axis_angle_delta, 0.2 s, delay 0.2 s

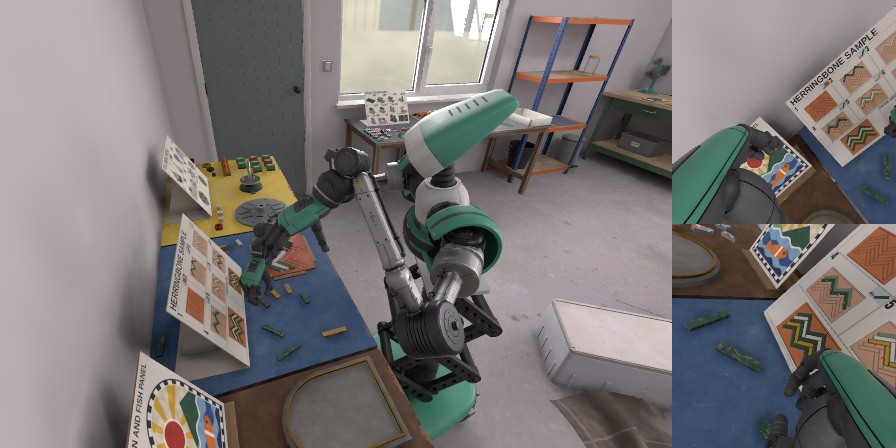R 583 110 40, -19 12 -98, 46 89 2, 11, tips 18 29 107, 17 66 108, 7 44 74, -10 40 66, -21 39 59. L 445 318 404, 0 0 -100, -98 -19 0, 96, tips 15 12 123, 21 -106 124, 4 -106 125, -13 -107 122, -28 -104 102. Base. Camera 383 881 837, -2 -84 -55, -100 1 3

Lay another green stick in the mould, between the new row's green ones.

right position: 0.1 5.6 -0.9; rotation: -0.79 -0.32 -0.53 1.7; gripper: 1.1; thumb: 0.0 -0.1 0.0; index: 0.0 0.0 0.0; middle: 0.0 0.0 0.0; ring: 0.0 0.0 0.0; little: 0.1 0.0 0.0
left position: 0.0 0.0 0.0; rotation: -0.98 0.08 -0.17 0.1
base: 0.0 0.0 0.0
